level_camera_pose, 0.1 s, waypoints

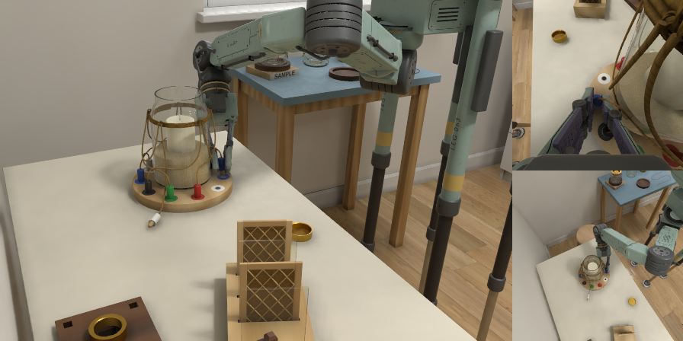R -63 474 1000, 11 72 -69, -99 1 -15, 12. Base. Camera 522, 1 44 90, 100 -2 0
R484619500511572431401501485012 B500500500

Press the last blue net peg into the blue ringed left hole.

R486619500512572431401502485007 B500499500
